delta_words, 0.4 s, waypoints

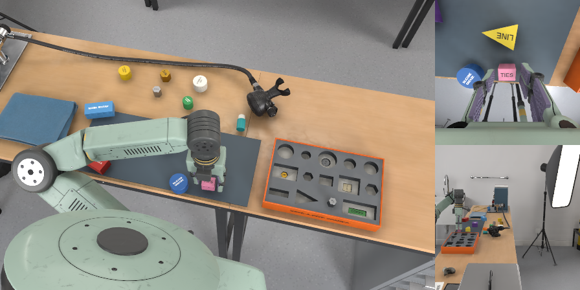R -44 954 400, 0 100 -1, 99 0 -15, 49. Camera 1000, -2 89 46, 100 2 0

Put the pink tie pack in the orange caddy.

R down 2 ccw 1 close 24
